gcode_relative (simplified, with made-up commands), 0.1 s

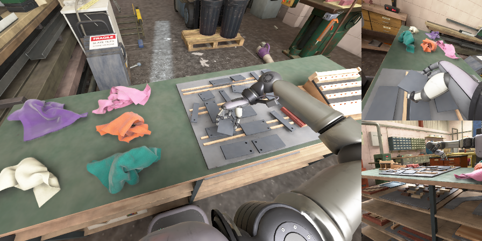R 378 -263 914, -45 27 -85, 49 87 2, 36, tips 13 6 105, 12 70 105, 5 38 53, -9 36 47. Base. Head -14 53. Camera 122 -21 1346, 59 -15 -80, -25 -97 0

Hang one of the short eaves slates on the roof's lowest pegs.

G91 G1 X-7.4 Y-0.8 Z-0.6 A0.1 B-0.1 C4.8 S20.5
